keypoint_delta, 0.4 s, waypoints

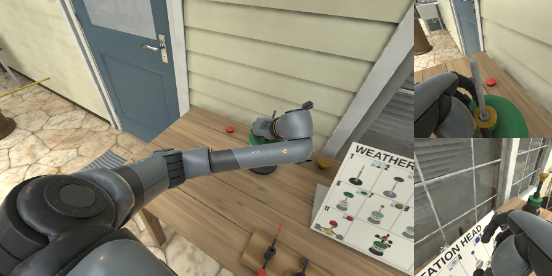R 581 321 172, -1 82 57, 99 9 -12, 25, tips 17 18 108, 26 74 109, 6 44 75, -13 40 67. L 223 489 521, 34 88 33, 77 -7 -63, 18, tips 17 -22 108, 26 -68 110, 6 -44 75, -13 -41 66. Base. Head 36 44. Camera 1403, 0 70 72, 100 0 0

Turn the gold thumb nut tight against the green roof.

R500500500495499500504500499t500500500i500500500m500500500r500500500 L489501516504501474540498464t501492498i499509496m500500497r500500497 B500500500
